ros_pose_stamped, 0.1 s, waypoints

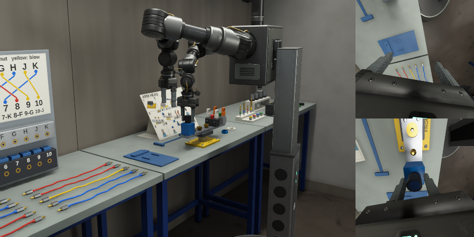R 399 57 170, 0 0 -100, -100 4 0, 46. L 390 300 302, 0 0 -100, -76 65 0, 110. Base. Camera -407 1847 613, 43 -88 -22, -90 -43 -1
right_pose: {position: {x: 0.3985, y: 0.0574, z: 0.1696}, orientation: {x: 0.694, y: -0.720, z: 0.001, w: 0.000}}
right_gripper: {position: 0.0461}
left_pose: {position: {x: 0.3899, y: 0.3003, z: 0.3020}, orientation: {x: 0.420, y: -0.908, z: 0.000, w: 0.001}}
left_gripper: {position: 0.1100}
base: {forward: 0.0000, left: 0.0000, turn_left: 0.000}

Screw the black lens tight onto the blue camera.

right_pose: {position: {x: 0.3989, y: 0.0568, z: 0.1696}, orientation: {x: 0.942, y: -0.337, z: 0.001, w: 0.001}}
left_pose: {position: {x: 0.3893, y: 0.3007, z: 0.3025}, orientation: {x: 0.418, y: -0.908, z: -0.001, w: 0.001}}
base: {forward: -0.0001, left: 0.0000, turn_left: 0.000}
